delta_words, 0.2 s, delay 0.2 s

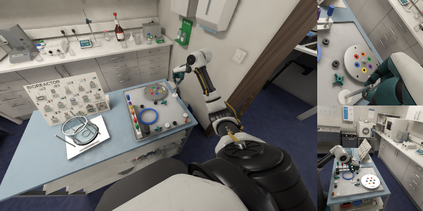R 121 441 570, -1 100 1, -80 -1 60, 0, tips 15 38 124, 16 55 125, 7 45 62, -10 42 56, -22 42 51. Base. Head -25 50. Camera 688, 0 77 64, 100 0 0

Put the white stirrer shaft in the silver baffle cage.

R left 3 up 36 near 28 cw 10 open 1t502517493i503483493m500500500r500499501l501500500 E501500
